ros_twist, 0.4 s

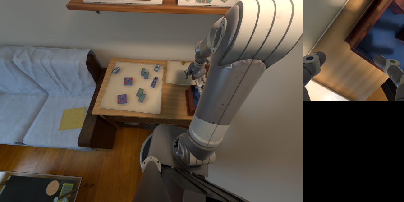R 544 -13 160, 0 -11 -99, -70 -71 8, 90, tips 0 -64 176, 30 125 157, 0 49 178, -30 124 157. Base. Camera 1 172 788, 44 11 -89, 24 -97 0

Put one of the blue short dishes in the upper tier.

twist: {linear: {x: 0.097, y: 0.138, z: -0.023}, angular: {x: -0.04, y: -0.07, z: 0.86}}
gripper: {position: 0.059}
thumb: {thumb_x: 0.000, thumb_y: 0.027, thumb_z: 0.000}
index: {index_x: 0.000, index_y: 0.000, index_z: 0.000}
middle: {middle_x: 0.000, middle_y: -0.035, middle_z: 0.000}
ring: {ring_x: 0.000, ring_y: 0.000, ring_z: 0.000}
cmd_vel: {linear: {x: 0.000, y: 0.000}, angular: {z: 0.000}}
